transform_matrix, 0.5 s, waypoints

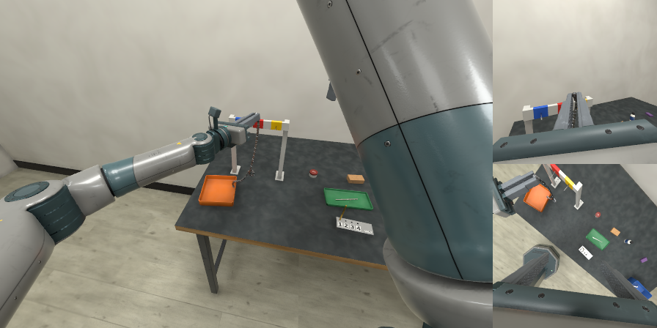R 536 -486 517, 0 0 -100, 0 -100 0, 128. L 762 -307 375, 54 -84 -3, -82 -54 18, 11. Camera 137 -33 703, 73 -28 -62, -36 -93 0
right matrix: 1.000 0.000 -0.002 0.536 0.000 -1.000 0.001 -0.486 -0.002 -0.001 -1.000 0.517; gripper: 0.128
left matrix: 0.162 -0.825 0.542 0.762 0.074 -0.537 -0.840 -0.307 0.984 0.176 -0.026 0.375; gripper: 0.011

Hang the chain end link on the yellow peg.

right matrix: 1.000 0.000 -0.001 0.536 0.000 -1.000 0.001 -0.486 -0.001 -0.001 -1.000 0.517
left matrix: 0.642 -0.455 0.617 0.745 0.231 -0.653 -0.722 -0.375 0.731 0.606 -0.314 0.304; gripper: 0.000
